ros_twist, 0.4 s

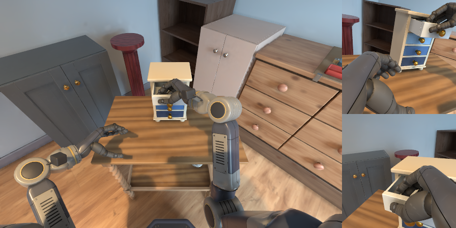R 515 36 982, 16 74 -65, 93 10 35, 6, tips 16 37 124, 20 61 126, 4 56 126, -12 52 122, -27 54 109. L 393 176 880, 15 -79 -59, -96 3 -28, 73, tips 15 -3 125, 21 -90 125, 4 -91 126, -13 -91 122, -27 -93 108. Base. Head 0 48. Camera 111 1 1348, 67 0 -74, 0 -100 0

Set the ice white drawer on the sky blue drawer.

right_twist: {linear: {x: 0.018, y: 0.000, z: 0.000}, angular: {x: 0.00, y: -0.02, z: -0.01}}
right_gripper: {position: 0.000}
right_thumb: {thumb_x: 0.000, thumb_y: 0.000, thumb_z: 0.000}
right_index: {index_x: 0.000, index_y: 0.000, index_z: 0.000}
right_middle: {middle_x: 0.000, middle_y: 0.000, middle_z: 0.000}
right_ring: {ring_x: 0.000, ring_y: 0.000, ring_z: 0.000}
right_little: {little_x: 0.000, little_y: 0.000, little_z: 0.000}
left_twist: {linear: {x: 0.000, y: 0.000, z: 0.000}, angular: {x: 0.00, y: 0.00, z: 0.00}}
left_gripper: {position: 0.073}
left_thumb: {thumb_x: 0.000, thumb_y: 0.000, thumb_z: 0.000}
left_index: {index_x: 0.000, index_y: 0.000, index_z: 0.000}
left_middle: {middle_x: 0.000, middle_y: 0.000, middle_z: 0.000}
left_ring: {ring_x: 0.000, ring_y: 0.000, ring_z: 0.000}
left_little: {little_x: 0.000, little_y: 0.000, little_z: 0.000}
cmd_vel: {linear: {x: 0.000, y: 0.000}, angular: {z: 0.000}}
head: {pan: 0.00, tilt: 0.00}
